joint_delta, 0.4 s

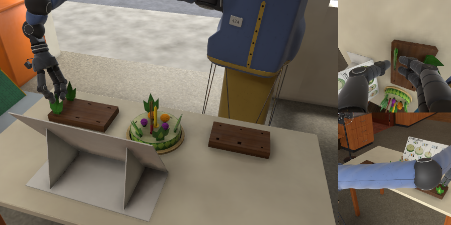R joints 116 57 -124 81 -59 30 -79, 882 -507 904, 19 38 -91, -92 -26 -30, 19, tips 0 -22 176, 15 20 178, -15 20 178. Torso joints 565. Base. Camera 1451 359 1542, -69 -41 -60, -52 85 2

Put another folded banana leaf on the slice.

R477499505498522486506500t500500500i500500500m500500500 B500500500
